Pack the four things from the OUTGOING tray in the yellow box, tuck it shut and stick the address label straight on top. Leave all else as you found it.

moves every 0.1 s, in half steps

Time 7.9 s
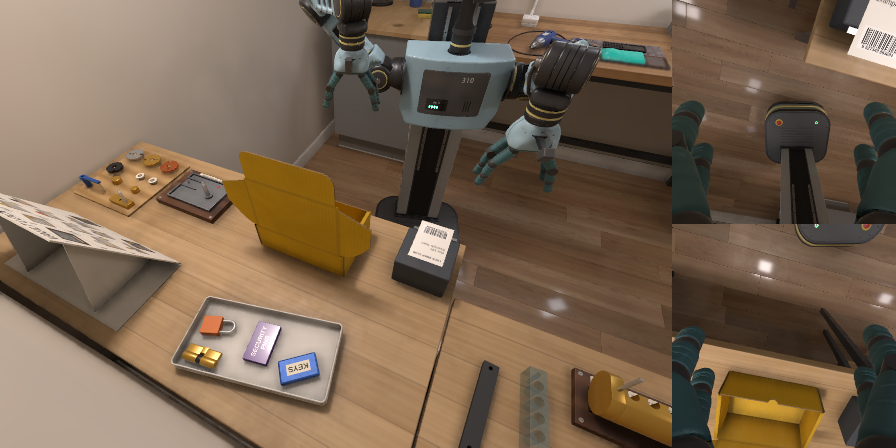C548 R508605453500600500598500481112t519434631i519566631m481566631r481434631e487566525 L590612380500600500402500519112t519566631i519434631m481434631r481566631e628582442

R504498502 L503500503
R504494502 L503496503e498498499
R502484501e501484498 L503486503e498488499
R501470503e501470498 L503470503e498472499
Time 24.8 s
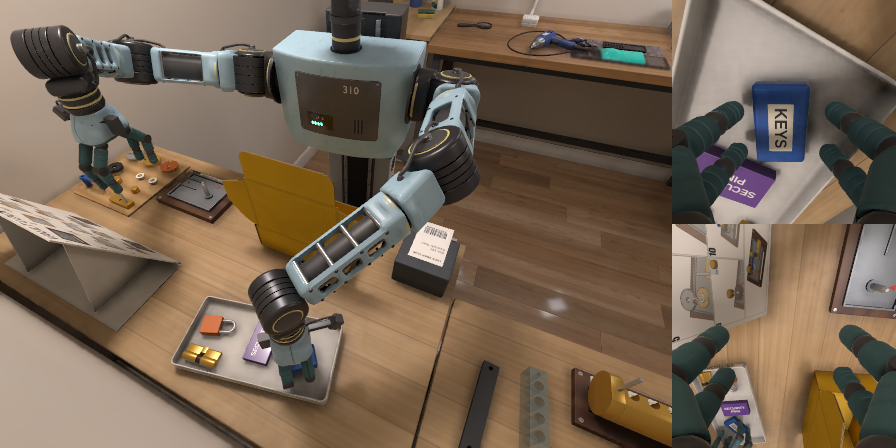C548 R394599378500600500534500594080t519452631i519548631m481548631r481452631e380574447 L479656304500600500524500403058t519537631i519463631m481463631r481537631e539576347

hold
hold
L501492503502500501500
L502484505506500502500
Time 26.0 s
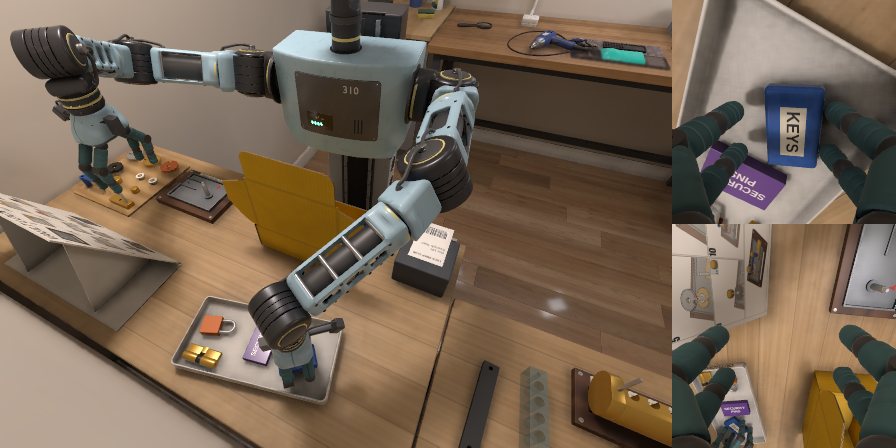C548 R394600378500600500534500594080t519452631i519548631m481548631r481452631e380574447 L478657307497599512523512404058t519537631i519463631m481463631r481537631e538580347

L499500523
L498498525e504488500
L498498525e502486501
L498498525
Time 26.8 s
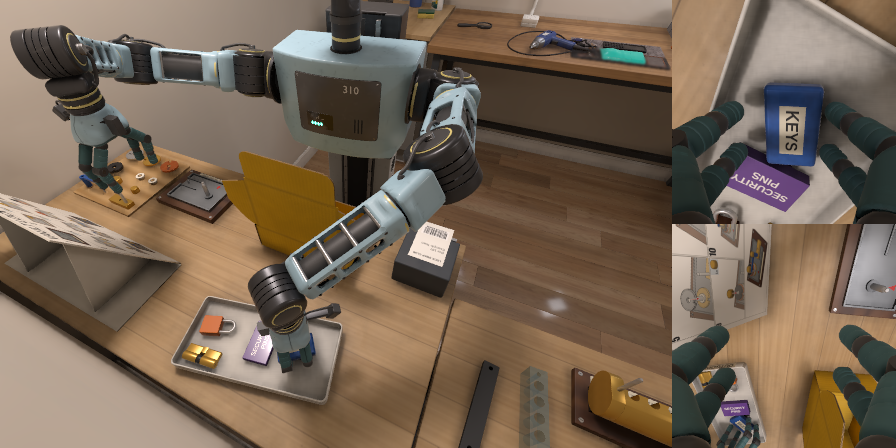C548 R394600378500600500534500594080t519452631i519548631m481548631r481452631e380574447 L477656312498600507524508403058t519537631i519463631m481463631r481537631e539576347

L503492493478500495500
hold
hold
hold
hold
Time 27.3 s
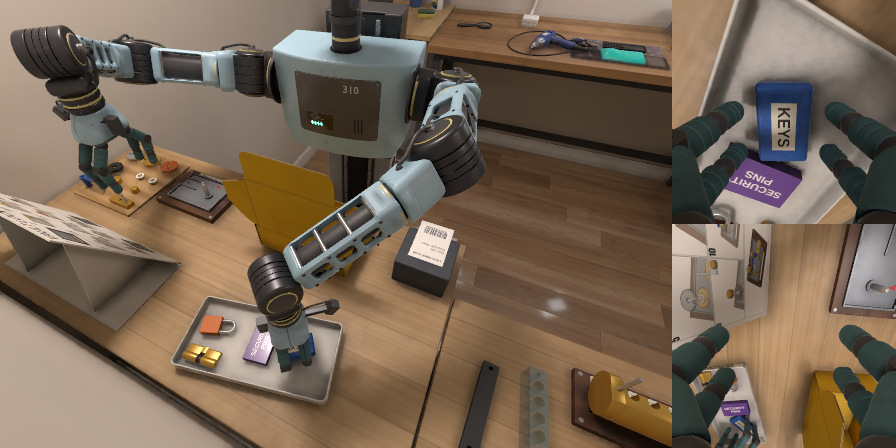C548 R394600378500600500534500594080t519452631i519548631m481548631r481452631e380574447 L477655311500600500524500403058t519537631i519463631m481463631r481537631e540573347

hold
L506500502
L507504503
L509510504499502502500
L509516504
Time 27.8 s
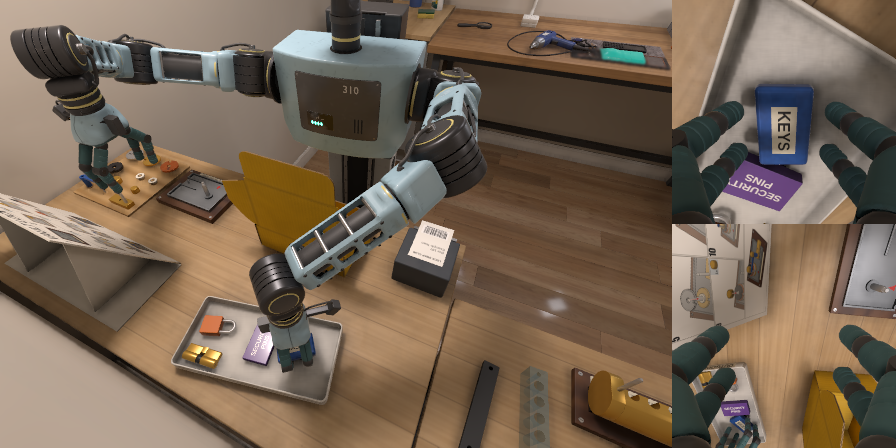C548 R394599378500600500534500594080t519452631i519548631m481548631r481452631e380574447 L478656311500600500523500403058t519537631i519463631m481463631r481537631e540573347

L507516503
L506514502
hold
hold
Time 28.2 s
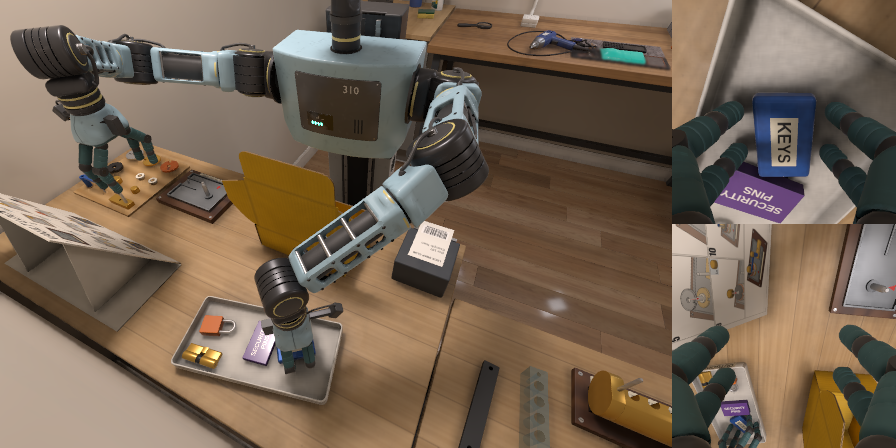C548 R394599378500600500534500594080t519452631i519548631m481548631r481452631e380574447 L479659311500600500523500403058t519537631i519463631m481463631r481537631e541574347

hold
L503498503500502500500t500494500i500506501m500506500r500494501
L503498503501502498500t500488500i500512501m500512500r500488501
Lt500488500i500512500m500512500r500488500
L504500502t500497499i500505499m500505499r500495499
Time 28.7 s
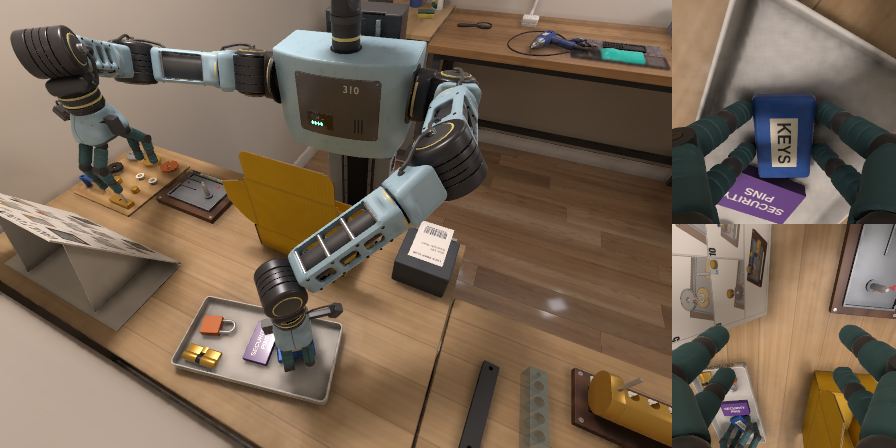C548 R394599378500600500534500594080t519452631i519548631m481548631r481452631e380574447 L479659312500600500522500402042t519529632i519471632m481471631r481529632e540574347

Lt500495499i500510498m500509498r500491498
Lt500491497i500516496m500515496r500485496
Lt500489497i500517495m500516496r500483496
hold
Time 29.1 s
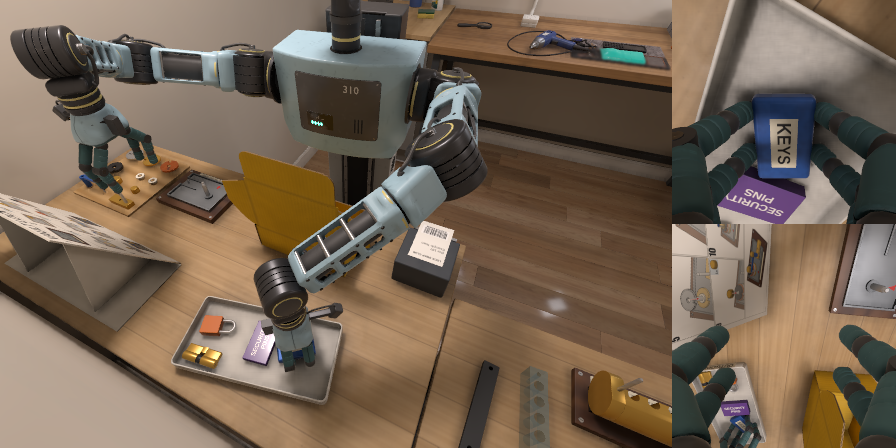C548 R394599378500600500534500594080t519452631i519548631m481548631r481452631e380574447 L479659312500600500522500402040t519528631i519472631m481472631r481528631e540574347

hold
L504488502
L503474503
L503444503500502500500
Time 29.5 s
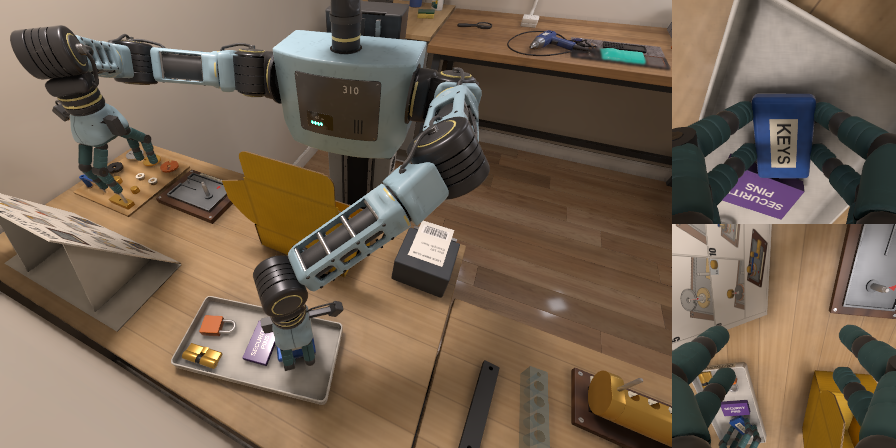C548 R394600378500600500534500594080t519452631i519548631m481548631r481452631e380574447 L479656312501600500522500402040t519528630i519472631m481472631r481528631e541573347

L501418509500504500500
L499394517499510502500
L497384529500516500500
L496380542500520500500
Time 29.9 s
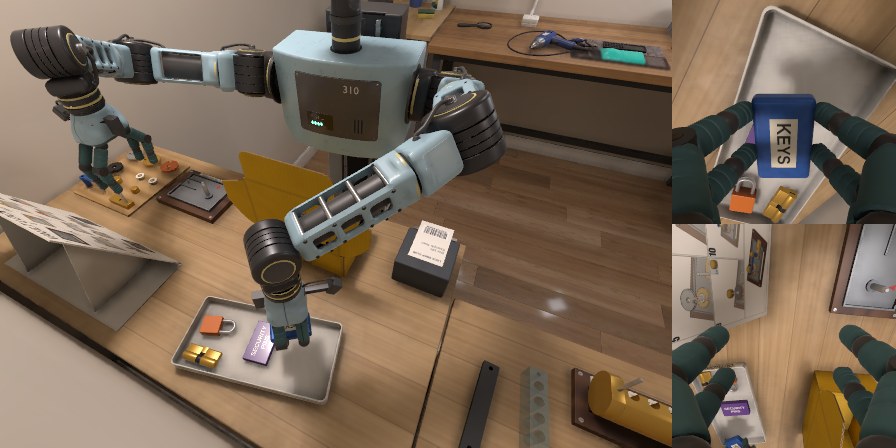C548 R394599378500600500534500594080t519452631i519548631m481548631r481452631e380574447 L478638315500600500515500401040t519528630i519472631m481472631r481528631e544564348

L495384552500522500500
L496386561502524501500
L495390568502524501500e513442525
L497390568503524499500
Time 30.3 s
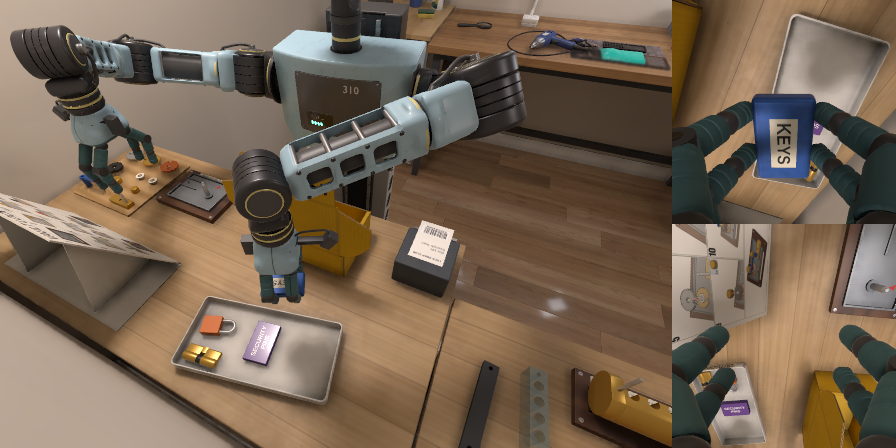C548 R394600378500600500534500594080t519452631i519548631m481548631r481452631e380574447 L477618325499600499501499400040t519528630i519472631m481472631r481528631e548553352

L501390570501524498500
L504388569501524498500
L509390567502524501500
L513390568502524501500
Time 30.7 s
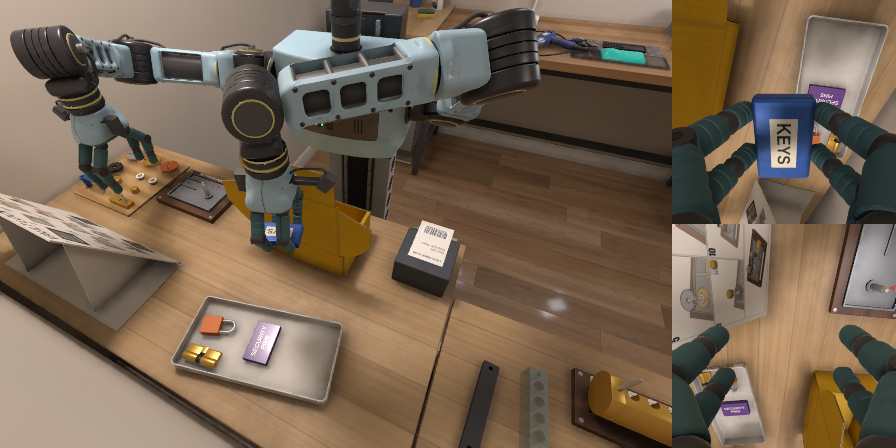C548 R394600378500600500534500594080t519452631i519548631m481548631r481452631e380574447 L477598337500600499486499401040t519528630i519472631m481472631r481528631e551544357

L515394572502524501500
L518400577501524498500
L516410587501524498500
L515430599503524499500
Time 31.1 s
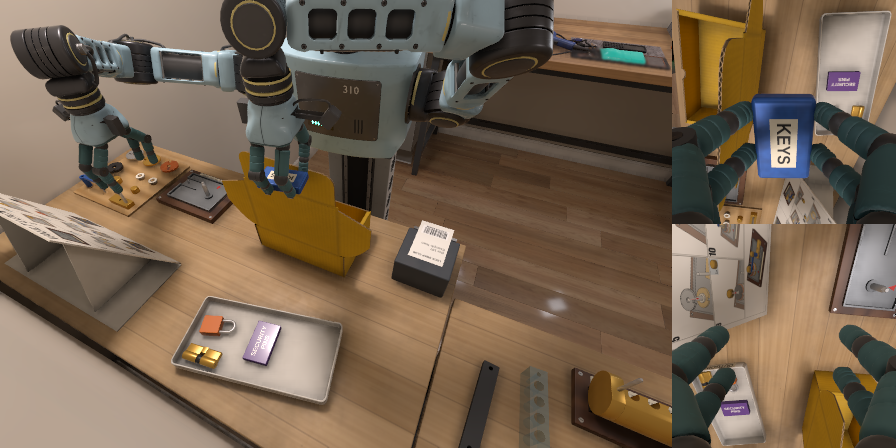C548 R394599378500600500534500594080t519452631i519548631m481548631r481452631e380574447 L480581351500600499472499404040t519528630i519472631m481472631r481528631e555537362

L513452609502522501500e514470530
L509484617502522501500e511474526
L504512619502520501500
L500542615503516499500
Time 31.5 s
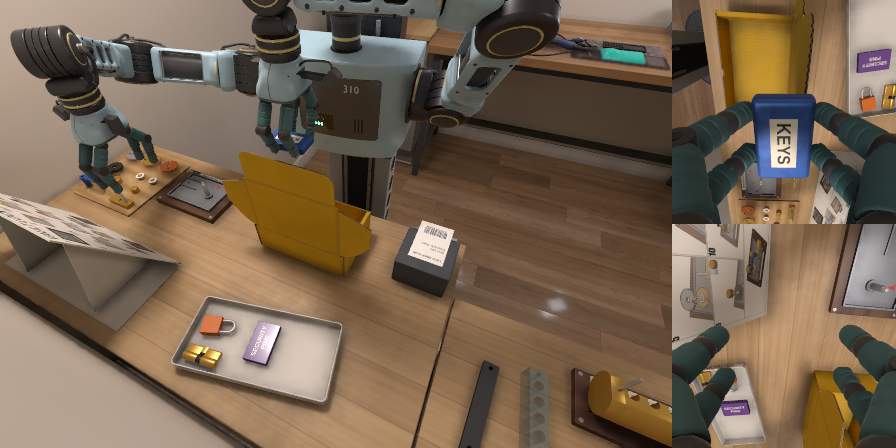C548 R394599378500600500534500594080t519452631i519548631m481548631r481452631e380574447 L481579372499600499460499409040t519528630i519472631m481472631r481528631e557532367

L494564602503510499500
L490586585
L489602567502502501500
L488614549
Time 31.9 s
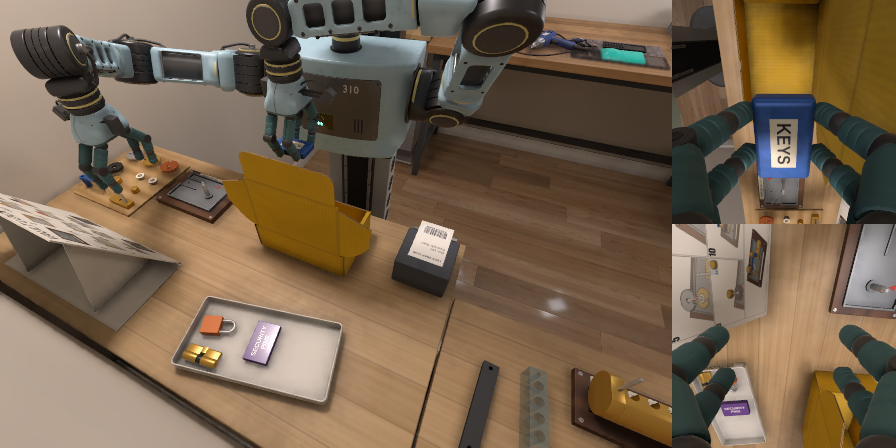C548 R394600378500600500534500594080t519452631i519548631m481548631r481452631e380574447 L478595386500600499457499410040t519528630i519472631m481472631r481528631e553531368

L488620534e456514490
L487624521e452518491
L489626511
L491628505
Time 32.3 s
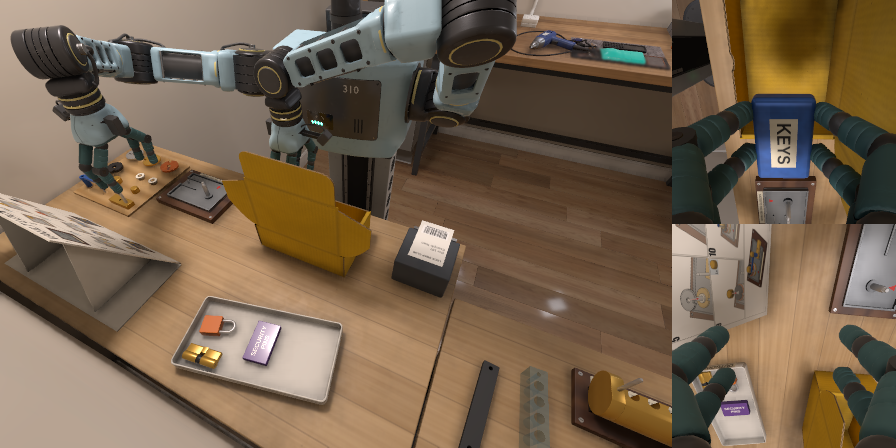C548 R394600378500600500534500594080t519452631i519548631m481548631r481452631e380574447 L476614389500600500457500410040t519528630i519472631m481472631r481528631e545534367

L493628501
L496628500
L497628501
L501624503
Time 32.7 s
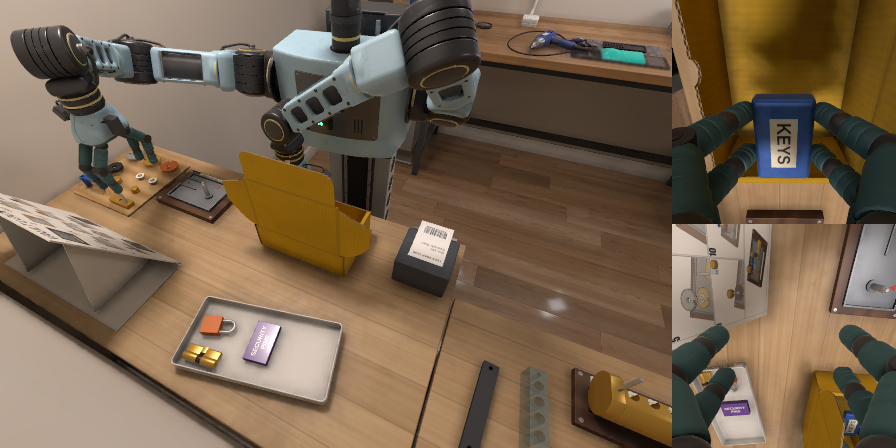C548 R394599378500600500534501594080t519452631i519548631m481548631r481452631e380574447 L475640389500600500457500410040t519528630i519472631m481472631r481528631e535541365

L501616503
L504596502
L502576501
L504550502
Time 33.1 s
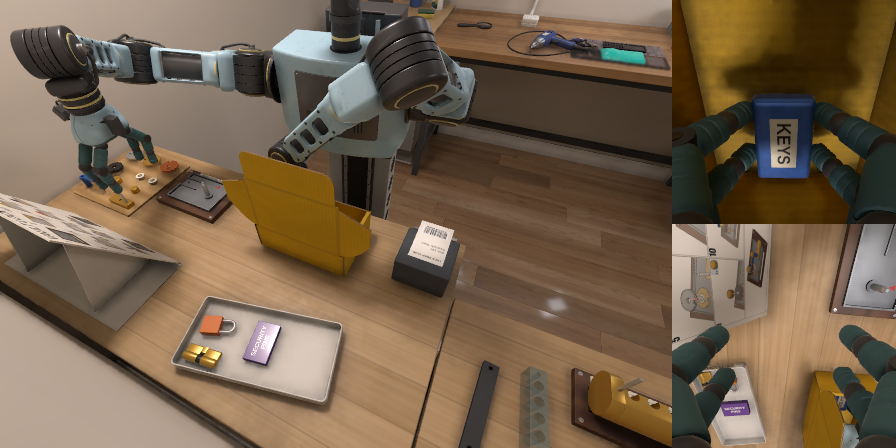C548 R394600378500600500534501594080t519452631i519548631m481548631r481452631e380574447 L474656389500600500457500410040t519528630i519472631m481472631r481528631e525548365

L504530502
L502514501
hold
hold
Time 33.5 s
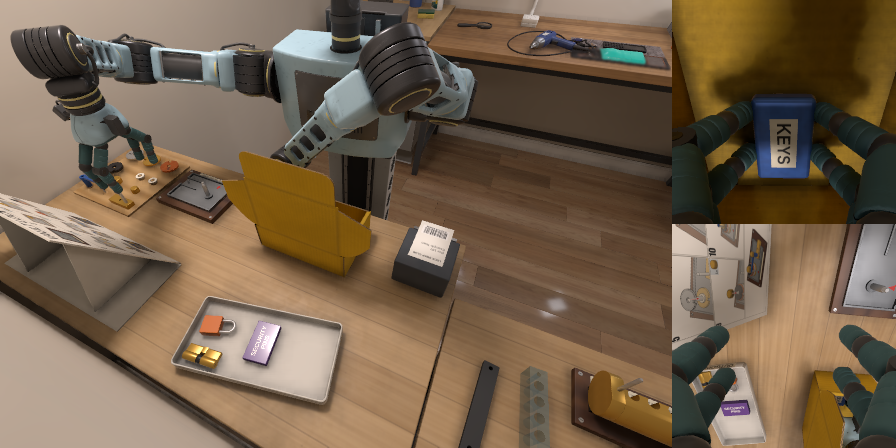C548 R394599378500600500534500594080t519452631i519548631m481548631r481452631e380574447 L474659389500600500457500410040t519528630i519472631m481472631r481528631e523550365

hold
L503500503t500493499i500512497m500512497r500488497
L505500504t500498499i500504499m500504499r500496499
Lt500501500i500499500m500499500r500501500
L504498502t500503500i500497500m500497500r500503500
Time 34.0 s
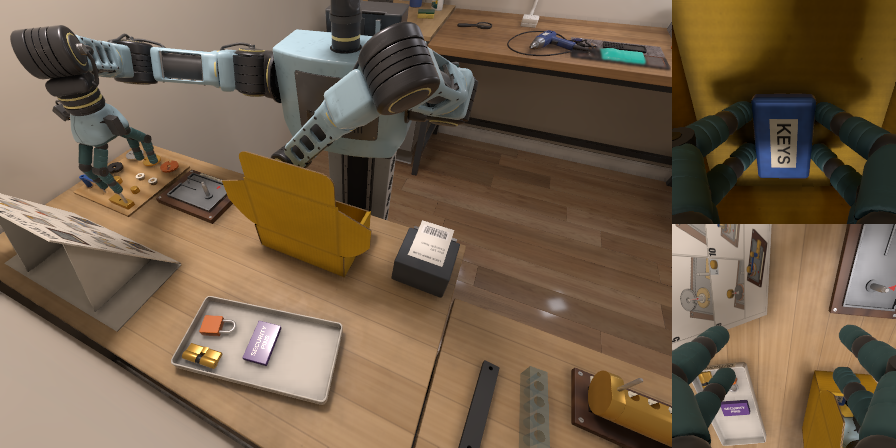C548 R394599378500600500534500594080t519452631i519548631m481548631r481452631e380574447 L475659389500600500457500410043t519529630i519470631m481470631r481529631e523549365

Lt500505500i500495500m500495500r500505500
Lt500506500i500494500m500494500r500506500
Li500496500m500496500
Lr500502500
